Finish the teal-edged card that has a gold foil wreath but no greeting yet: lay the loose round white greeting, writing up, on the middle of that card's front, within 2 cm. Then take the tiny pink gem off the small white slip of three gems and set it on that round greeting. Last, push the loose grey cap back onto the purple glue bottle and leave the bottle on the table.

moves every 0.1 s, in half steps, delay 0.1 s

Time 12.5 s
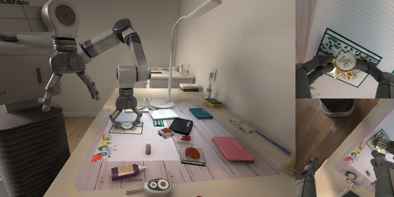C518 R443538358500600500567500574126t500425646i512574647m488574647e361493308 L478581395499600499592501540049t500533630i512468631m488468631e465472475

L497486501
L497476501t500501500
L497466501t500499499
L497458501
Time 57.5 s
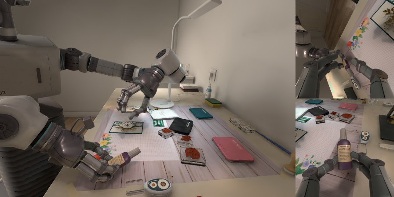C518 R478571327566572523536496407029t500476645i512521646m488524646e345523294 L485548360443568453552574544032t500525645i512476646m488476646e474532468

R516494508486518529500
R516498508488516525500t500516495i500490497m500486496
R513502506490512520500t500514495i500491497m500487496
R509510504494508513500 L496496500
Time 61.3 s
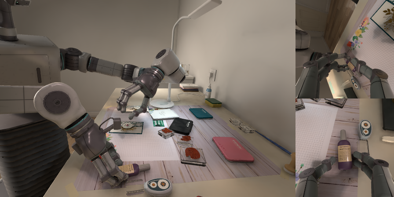C518 R483576328551586507525493403042t500470645i512529646m488529647e358517302 L485548360443568453552574544032t500525645i512476646m488476646e474532468

R487450498
R477436498
R466426497
R458428495
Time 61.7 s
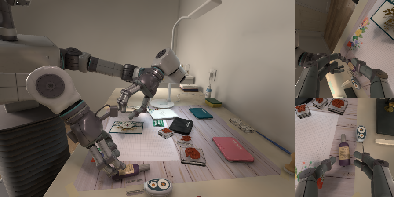C518 R480564327551586507525493403043t500470645i512529646m488529647e354512299 L485548360443567453552574544032t500525645i512476646m488476646e474532468

R453438495
R458452495
R470466497e485482490
R483482498
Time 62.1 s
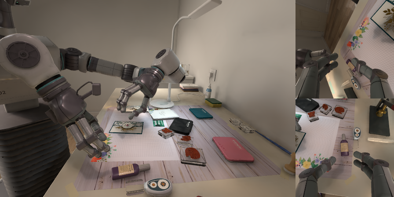C518 R471553326551585507525493403043t500470645i512529646m488529647e348508295 L485548360443568453552574544032t500525645i512476646m488476646e474532468

hold
hold
hold
hold
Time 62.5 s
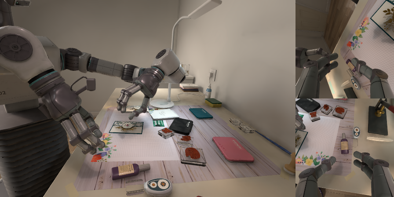C518 R470552326551586507525493403043t500470645i512529646m488529647e347507295 L485548360443568453552574544032t500525645i512476646m488476646e474532468

hold
hold
hold
hold
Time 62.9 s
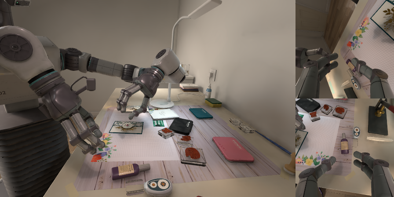C518 R470552326551586507525493403043t500470645i512529646m488529647e347507295 L485548360443568453552574544032t500525645i512476646m488476646e474532468

hold
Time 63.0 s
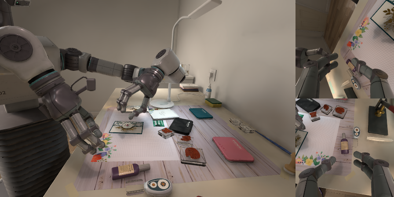C518 R470552326551586507525493403043t500470645i512529646m488529647e347507295 L485548360443568453552574544032t500525645i512476646m488476646e474532468

R496496500
done
